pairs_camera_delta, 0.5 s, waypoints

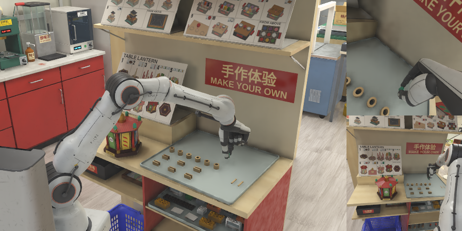R 239 162 1598, -1 92 39, 55 -32 77, 0, tips 21 51 176, 23 83 178, 10 62 91, -14 58 81, -31 58 74. Base. Camera 831, 0 -92 -39

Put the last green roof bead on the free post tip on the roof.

position x=-21 y=-26 z=-7 grip=+1 thumb thumb_x=+1 thumb_y=+12 thumb_z=-4 index index_x=+1 index_y=-12 index_z=-4 middle middle_x=+0 middle_y=+3 middle_z=-2 ring ring_x=-1 ring_y=+3 ring_z=-2 little little_x=+0 little_y=+1 little_z=-2 | base forward=+0 left=+0 turn_left=+0.0
